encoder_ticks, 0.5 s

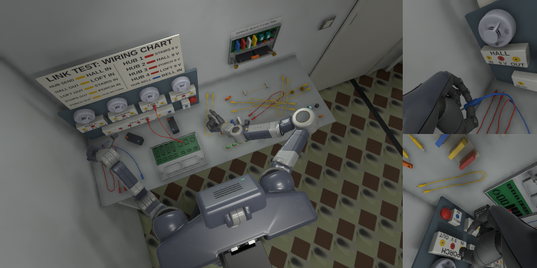R joints 46 98 -121 111 14 -32 -68, 565 -130 241, 97 26 0, -7 25 -97, 16, tips 15 25 124, 15 68 125, 7 44 74, -10 40 66, -22 39 60. L joints 34 42 -11 92 -8 -89 30, 554 468 260, 21 3 -98, -59 -80 -15, 0, tips 18 -35 106, 19 -55 108, 7 -44 63, -10 -42 56, -22 -42 51. Torso joints 692. Base. Camera 21 84 1474, 34 -10 -93, -34 -94 -3
2575,3158,672,3315,2205,1684,1275,16,15,25,124,15,68,125,7,44,74,-10,40,66,-22,39,60,2435,2529,1923,3090,1961,1030,2391,0,18,-35,106,19,-55,108,7,-44,63,-10,-42,56,-22,-42,51,692,0,0,2048

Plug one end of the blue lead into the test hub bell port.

2575,3159,672,3315,2206,1684,1275,16,15,24,124,15,68,125,6,44,75,-10,40,66,-21,39,59,2562,2697,1979,3037,2346,1053,1973,0,19,-48,99,21,-43,100,7,-44,63,-11,-42,56,-21,-41,51,692,0,0,2048
